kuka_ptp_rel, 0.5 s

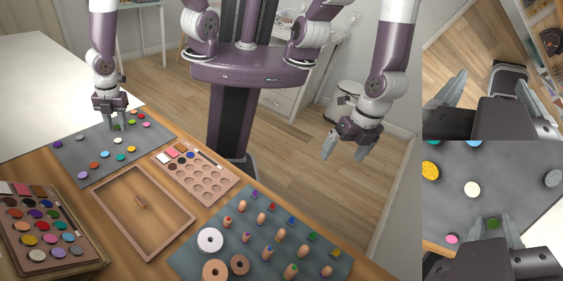R joints 53 28 34 102 -1 16 -52, 264 -459 765, -1 0 -100, 0 -100 0, 35. L joints 8 27 24 102 0 27 -8, 430 237 825, 0 0 -100, 0 -100 0, 94. Torso joints 635. Base. Camera 901 -189 1265, -76 7 -65, 2 100 8

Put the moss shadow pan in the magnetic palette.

R: PTP_REL {A1 0.15, A2 -0.03, A3 0.01, A4 0.07, A5 0.68, A6 -0.07, A7 -0.57}
R: GRIP(0.4)
